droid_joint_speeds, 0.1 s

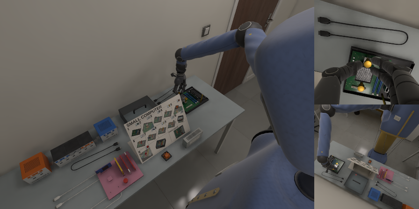R joints 93 50 -129 73 -55 12 -160, 818 -595 80, 0 0 -100, 11 -99 0, 23, tips 0 -23 176, 15 22 178, -15 22 178. Torso joints 853. Base. Camera 135 196 1065, 52 -42 -74, -65 -76 -3

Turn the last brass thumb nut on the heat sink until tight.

[0.01, -0.02, -0.04, -0.01, 0.03, 0.03, -0.22, 0.85, 0.000, 0.000, 0.000, 0.000, 0.000, 0.000, 0.000, 0.000, 0.000, 0.000, 0.000, 0.000, 0.00]
